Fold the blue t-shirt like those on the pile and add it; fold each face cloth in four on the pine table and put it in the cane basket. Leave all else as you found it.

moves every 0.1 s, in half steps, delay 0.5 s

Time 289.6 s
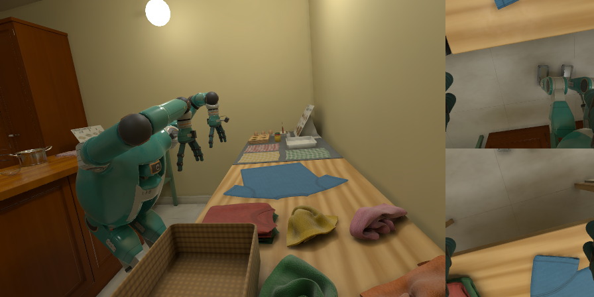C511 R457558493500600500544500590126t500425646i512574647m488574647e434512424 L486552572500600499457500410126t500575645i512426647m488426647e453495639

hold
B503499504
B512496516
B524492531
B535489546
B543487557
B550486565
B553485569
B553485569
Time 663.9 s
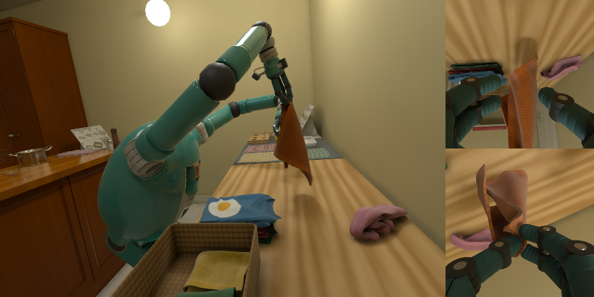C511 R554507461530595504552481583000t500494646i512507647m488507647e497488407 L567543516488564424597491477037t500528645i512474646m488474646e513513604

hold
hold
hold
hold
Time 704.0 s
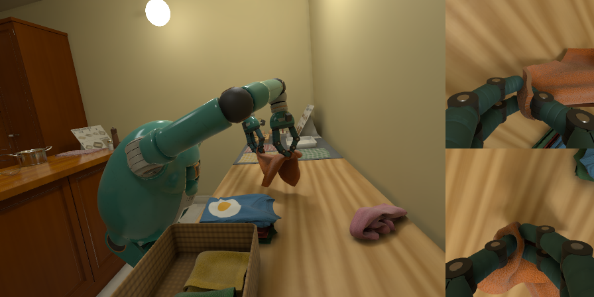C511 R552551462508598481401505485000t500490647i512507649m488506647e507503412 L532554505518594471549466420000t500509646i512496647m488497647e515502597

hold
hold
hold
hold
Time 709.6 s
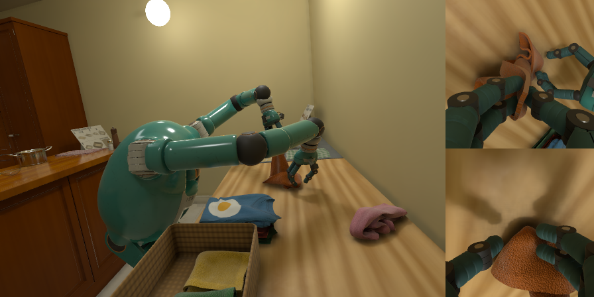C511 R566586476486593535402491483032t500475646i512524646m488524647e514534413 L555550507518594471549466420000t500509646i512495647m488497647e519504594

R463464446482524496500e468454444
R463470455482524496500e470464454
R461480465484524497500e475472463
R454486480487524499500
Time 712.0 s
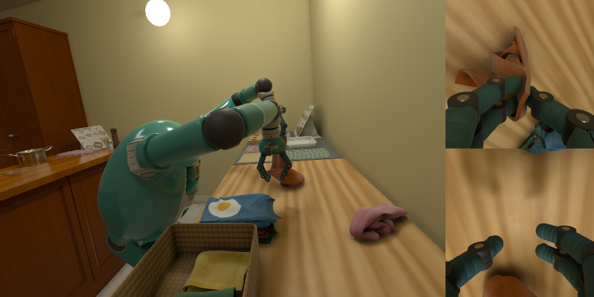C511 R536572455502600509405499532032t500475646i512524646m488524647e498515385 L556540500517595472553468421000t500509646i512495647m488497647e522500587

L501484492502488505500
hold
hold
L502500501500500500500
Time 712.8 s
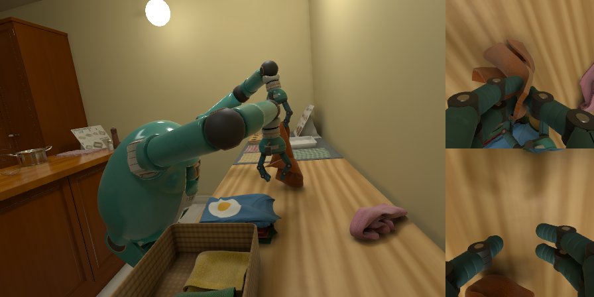C511 R536571455502600509405499532032t500475646i512524646m488524647e498516385 L558530495513597479571476434000t500509646i512496647m488497647e525493574

hold
L503490499500492500500
L504482500499484502500
L505476498499478502500
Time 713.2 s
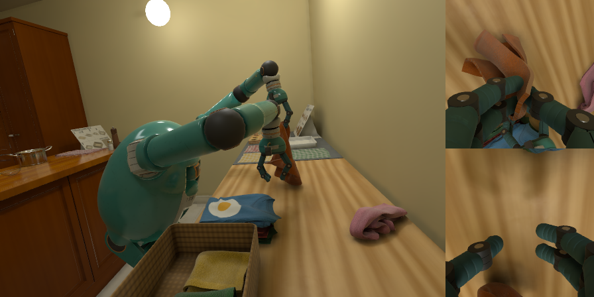C511 R536571455502600509405499532032t500475646i512524646m488524647e498516385 L558530495513597479571477434000t500509646i512496647m488497647e525493574

L505472498499474502500
L505468498499472502500
L508466497499468502500
L508464497499466502500
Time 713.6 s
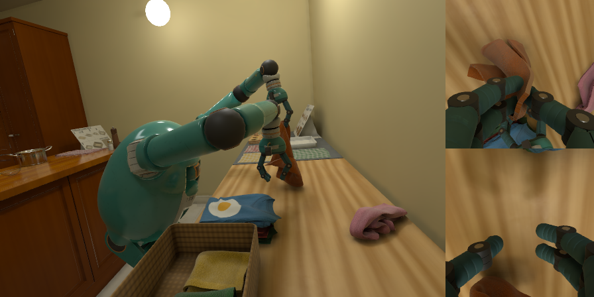C511 R536571455502600509405499532032t500475646i512524646m488524647e498516385 L558528495513597480575477438000t500509646i512496647m488497647e524492574

L508462497498466499500
L508460497498466499500
L508460497497464501500
L508464497499466502500
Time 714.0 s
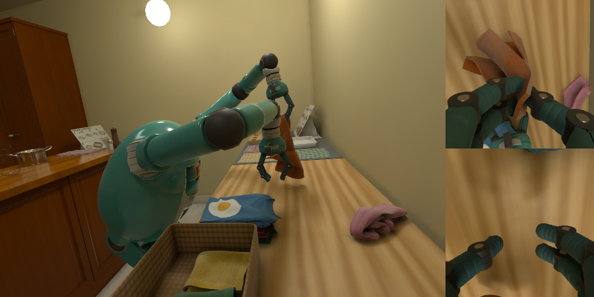C511 R536571455502600509405499532032t500475646i512524646m488524647e498516385 L560521494516597482587478456000t500509646i512496647m488497647e523488570

L510466498499468502500
L508468497499470502500e488478477
L506470496499474502500
L505474498498478499500
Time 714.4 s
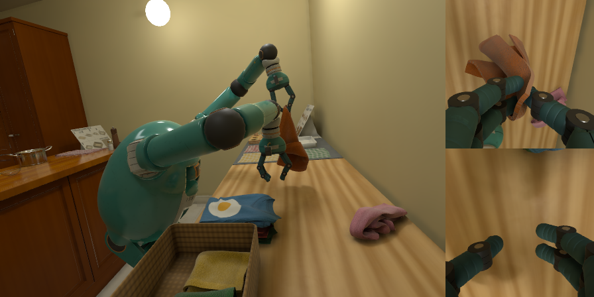C511 R536571455502600509405499532032t500475646i512524646m488524647e498516385 L562512494520597485596478481000t500509646i512496647m488497647e522484566

L505480498498480499500
L504488502
hold
L500500500500500500500
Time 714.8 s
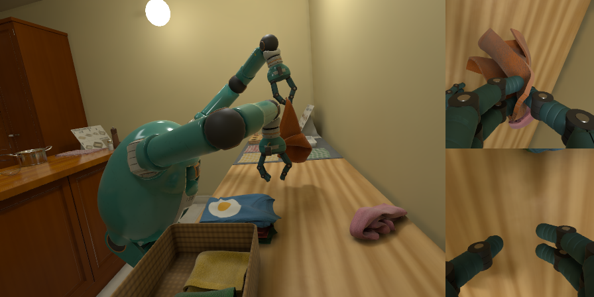C511 R536571455502600509405499532032t500475646i512524646m488524647e498516385 L563505493521597489598479504000t500509646i512496647m488497647e520479560

hold
hold
hold
hold
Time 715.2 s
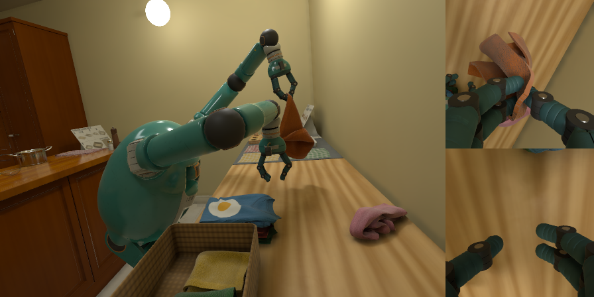C511 R536572455502600509405499532032t500475646i512524646m488524647e498516385 L564502493522597490597479512000t500509646i512496647m488497647e519478558

hold
hold
hold
hold
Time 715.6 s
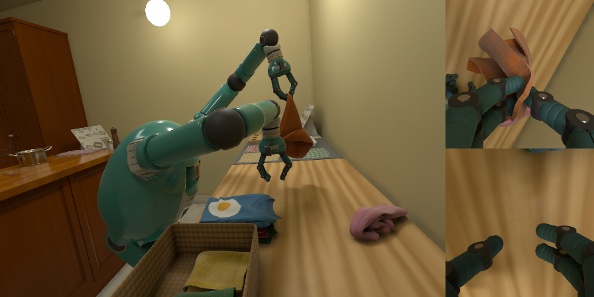C511 R536571455502600509405499532032t500475646i512524646m488524647e498516385 L564502493522597490597479513000t500509646i512496647m488497647e519478558

hold
hold
hold
hold
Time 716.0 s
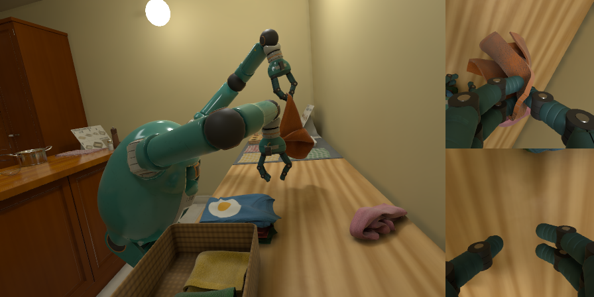C511 R536571455502600509405499532032t500475646i512524646m488524647e498516385 L564502493522597490597479512000t500509646i512496647m488497647e519478558

hold
hold
hold
hold
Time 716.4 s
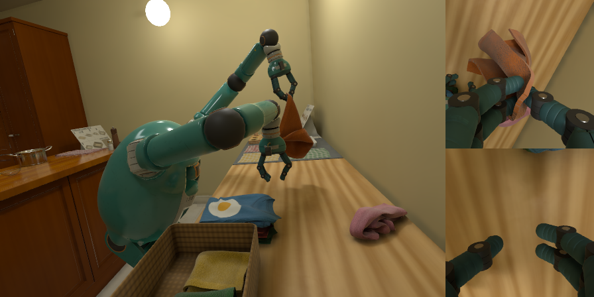C511 R536571455502600509405499532032t500475646i512524646m488524647e498516385 L564502493522597490597479512000t500509646i512496647m488497647e519478558

hold
hold
hold
hold
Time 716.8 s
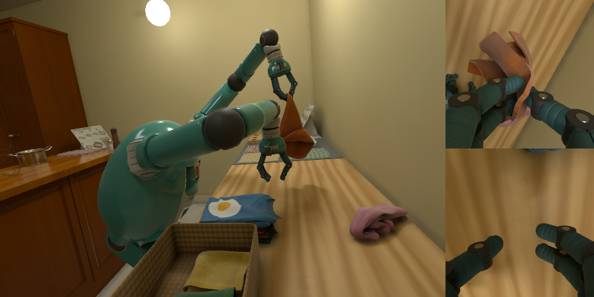C511 R536571455502600509405499532032t500475646i512524646m488524647e498516385 L564502493522597490597479512000t500509646i512496647m488497647e519478558

hold
hold
hold
hold
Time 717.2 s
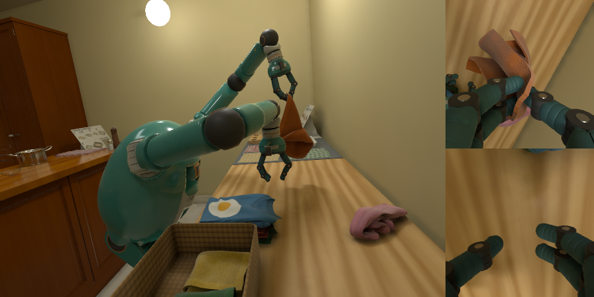C511 R536571455502600509405499532032t500475646i512524646m488524647e498516385 L564502493522597490597479512000t500509646i512496647m488497647e519478558

hold
hold
hold
hold
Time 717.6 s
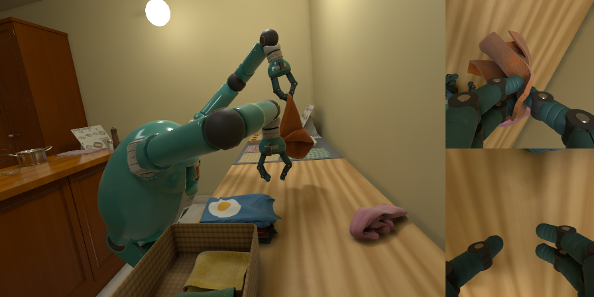C511 R536571455502600509405499532032t500475646i512524646m488524647e498516385 L564502493522597490597479512000t500509646i512496647m488497647e519478558

hold
hold
hold
hold
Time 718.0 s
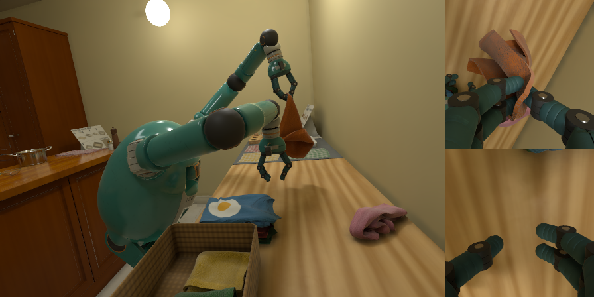C511 R536571455502600509405499532032t500475646i512524646m488524647e498516385 L564502493522597490597479512000t500509646i512496647m488497647e519478558

hold
hold
hold
hold
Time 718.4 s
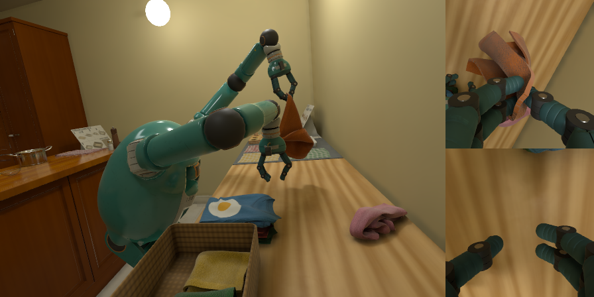C511 R536571455502600509405499532032t500475646i512524646m488524647e498516385 L564502493522597490597479512000t500509646i512496647m488497647e519478558

hold
hold
hold
hold
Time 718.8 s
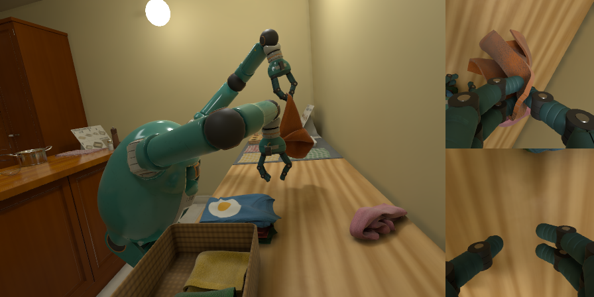C511 R536571455502600509405499532032t500475646i512524646m488524647e498516385 L564502493522597490597479512000t500509646i512496647m488497647e519478558

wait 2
R503490497506498496500t500502500i500499500m500498500 L503502499500494500500
R509478495513496491500t500505499i500497499m500496499 L503504499500486500500
R512472492516494488500t500501500i500499500m500499500 L503504499500482500500
R514470493519494487500m500501500 L504504500500478500500
R516468494522494486500 L504504500500476500500
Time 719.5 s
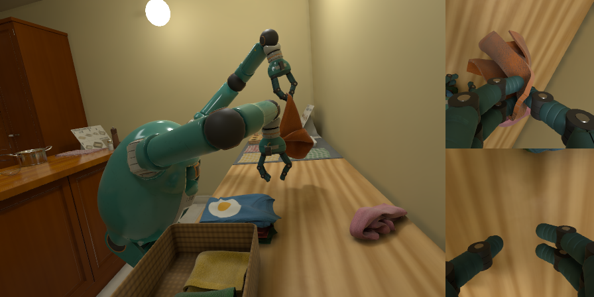C511 R536571455502600509405499532032t500475646i512524646m488524647e498516385 L564502493522597490597479512000t500509646i512496647m488497647e519478558

R519466493523494484500 L505506498500474500500
R520464496525494483500 L505506498502472501500
R519464497528492482500 L507506499502472501500
R521466498529492480500 L507506499500470500500
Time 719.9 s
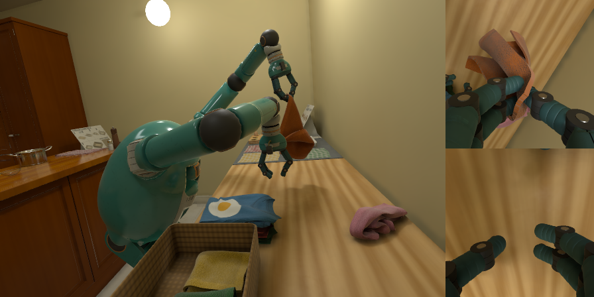C511 R539567454509598518404503529027t500477645i512523646m488521646e494516379 L565503493523597493595479523000t500509646i512496647m488497647e519478557

R522468499527492479500 L507508499500468500500
R522470501524492476500 L507508499500468500500
R523472504521494472500e474508480 L507508499500468500500
R523474508520496470500 L507508499500470500500
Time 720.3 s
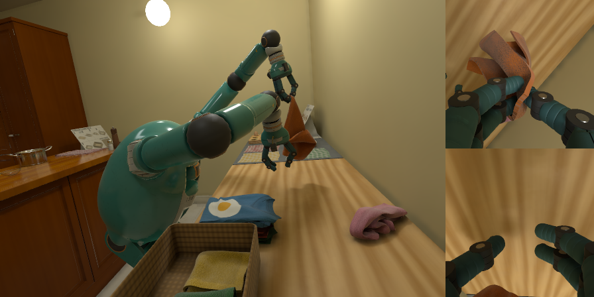C511 R543559453519591537404510525029t500476645i512523646m488523647e487518372 L566504493524597498589479541000t500509646i512496647m488497647e519477554

R522476510518496471500 L507506499500470500500
R520480513517496472500 L507506499500472500500
R522482514516496474500 L507506499501474498500
R521486516514496478500 L504506500501476498500
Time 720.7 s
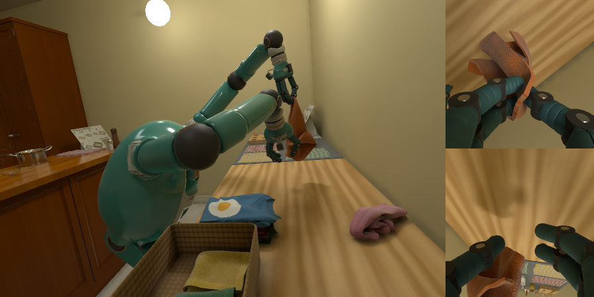C511 R548552454531578555405522522029t500476645i512523646m488523647e481522367 L567506493523597504576479562000t500509646i512496647m488497647e519477551

R519488517513498480500 L504506500500478500500
R518490514513498482500 L504504500500482500500
R514492513509498484500 L504504500500484500500
hold
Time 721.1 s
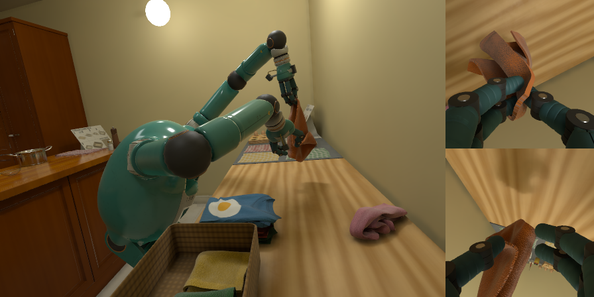C511 R553546457544561565411539523029t500476645i512523646m488523647e478525364 L569507493522597509561479577000t500509646i512496647m488497647e519477547

R501498503502500496500
hold
hold
hold
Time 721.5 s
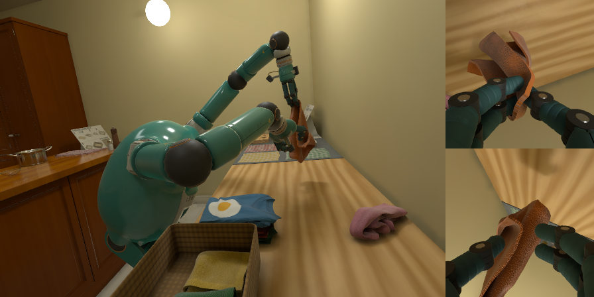C511 R557543460551548572417549526029t500476645i512523646m488523647e479529364 L570508493521597512548479585000t500509646i512496647m488497647e520477544

hold
hold
hold
hold
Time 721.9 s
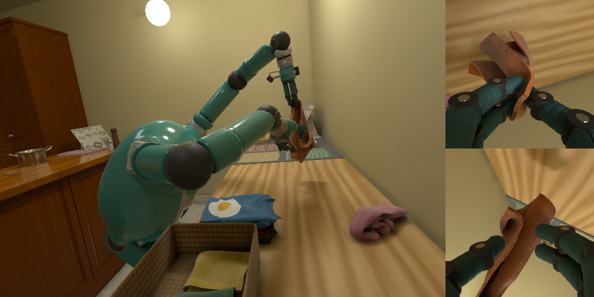C511 R558543461552545573418552526029t500476645i512523646m488523647e479529364 L570509493521597513546479587000t500509646i512496647m488497647e520477544

hold
hold
hold
hold
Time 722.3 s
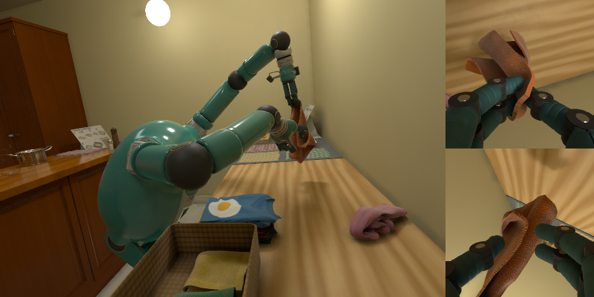C511 R558543461552545572418552526029t500476645i512523646m488523647e479529364 L570509493521597513546479586000t500509646i512496647m488497647e520477544

hold
hold
hold
hold
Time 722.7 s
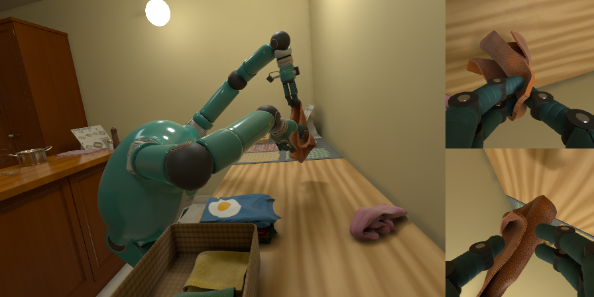C511 R558543461552545572418551526029t500476645i512523646m488523647e479529364 L570509493521597513546479586000t500509646i512496647m488497647e520477544

hold
hold
hold
hold
